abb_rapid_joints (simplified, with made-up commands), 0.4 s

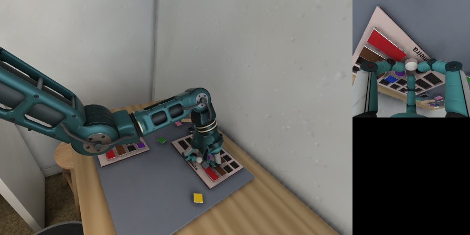R joints 2 33 72 -29 -85 -110, 609 -52 24, 12 15 -98, -32 94 10, 27, tips 0 -24 137, 21 12 137, -16 9 135. Torso joints 654. Base. Camera 283 -324 476, 47 66 -58, 86 -50 12
MoveAbsJ [2.3,33.2,72.1,-28.8,-84.6,-109.8], v10, fine, tool0;
g_MoveTo 27.2;
Set_thumb [0.0,-23.5,136.8];
Set_index [20.7,11.9,136.9];
Set_middle [-15.9,9.2,135.2];
Set_torso [654.4];
Set_base [0.0,0.0,0.0];

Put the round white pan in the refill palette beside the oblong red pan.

MoveAbsJ [2.3,33.3,73.2,-28.7,-85.6,-110.4], v20, fine, tool0;
g_MoveTo 33.3;
Set_thumb [0.0,-26.8,136.7];
Set_index [22.7,12.9,136.9];
Set_middle [-19.7,11.6,135.2];
